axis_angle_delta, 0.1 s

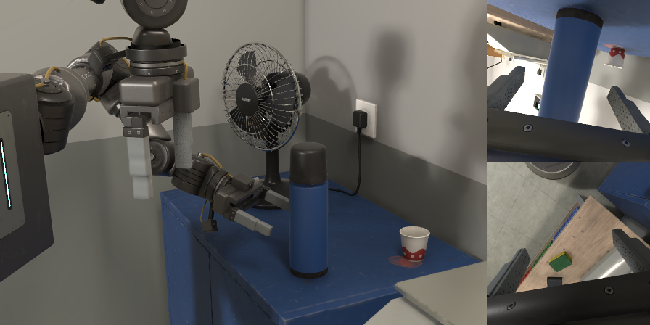R 383 50 1244, 0 0 -100, 0 100 0, 110. L 399 532 1002, 93 -20 -31, 21 98 0, 110. Camera 712 -664 1487, -29 91 -29, 95 30 -3

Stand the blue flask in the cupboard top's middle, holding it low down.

right position: 0.0 0.0 0.0
left position: 0.6 -0.1 -0.3; rotation: -0.16 0.96 0.21 0.1
